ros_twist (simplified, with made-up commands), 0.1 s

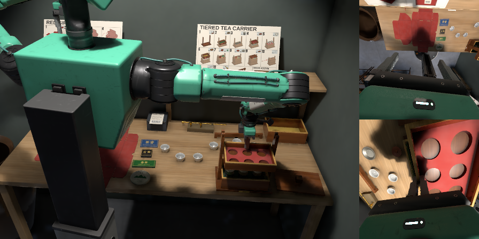R 436 -545 977, 0 -4 -100, -99 -16 0, 7. L 424 251 1457, 0 0 -100, 0 -100 0, 110. Base. Camera -752 -481 1868, 82 18 -55, 22 -98 1

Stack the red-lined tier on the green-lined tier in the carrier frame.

right_twist: {linear: {x: 0.103, y: 0.013, z: -0.066}, angular: {x: 0.00, y: 0.00, z: 0.00}}
right_gripper: {position: 0.000}
left_twist: {linear: {x: 0.000, y: 0.000, z: 0.000}, angular: {x: 0.00, y: 0.00, z: 0.00}}
left_gripper: {position: 0.110}
cmd_vel: {linear: {x: 0.000, y: 0.000}, angular: {z: 0.00}}
